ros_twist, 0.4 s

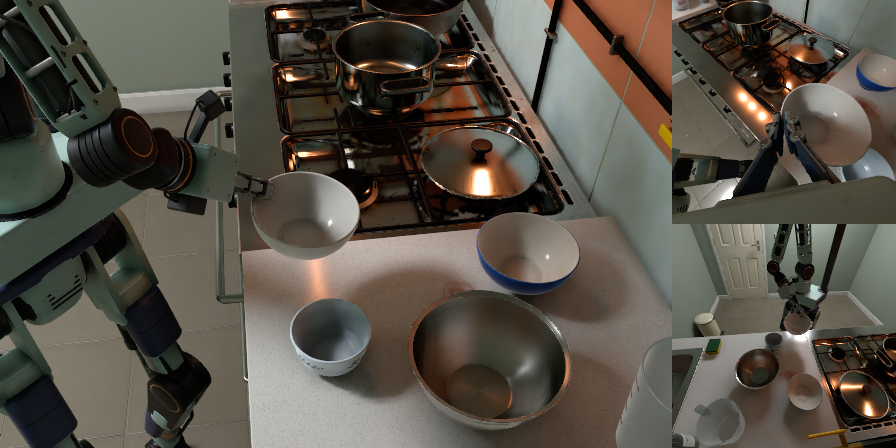R 334 185 1079, 0 73 -69, 97 18 18, 4. Camera 868 -337 1705, -44 58 -68, 79 61 0

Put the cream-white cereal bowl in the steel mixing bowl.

twist: {linear: {x: 0.216, y: 0.025, z: 0.065}, angular: {x: 0.01, y: 0.02, z: -0.44}}
gripper: {position: 0.000}
